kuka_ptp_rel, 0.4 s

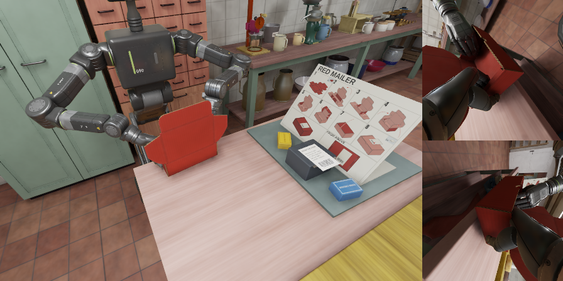R joints 64 46 -75 102 68 -33 -62, 545 -100 844, 72 7 -69, -15 99 -6, 4, tips 17 36 123, 20 55 124, 4 54 124, -12 56 120, -27 55 109. L joints 74 38 -75 95 75 -60 -41, 532 107 857, 35 18 -92, -5 98 18, 5, tips 19 -38 122, 20 -58 124, 4 -58 124, -12 -61 120, -28 -58 110. Torso joints 258. Base. Camera 1175 -182 1430, -71 33 -62, 45 89 -4

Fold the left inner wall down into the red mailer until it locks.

R: PTP_REL {A1 -0.16, A2 -0.08, A3 -0.07, A4 -0.22, A5 0.07, A6 0.17, A7 -0.19}
R: GRIP(0.0)
L: PTP_REL {A1 -6.34, A2 6.10, A3 -0.81, A4 8.48, A5 -13.68, A6 14.86, A7 -1.24}
L: GRIP(0.0)
L: SET_thumb({thumb_x -0.3, thumb_y 5.0, thumb_z 2.9})
L: SET_index({index_x 0.4, index_y -2.8, index_z 0.6})
L: SET_middle({middle_x -0.1, middle_y -1.9, middle_z 0.1})
L: SET_ring({ring_x -0.1, ring_y 0.6, ring_z 0.9})
SET_torso({t1 1.3})
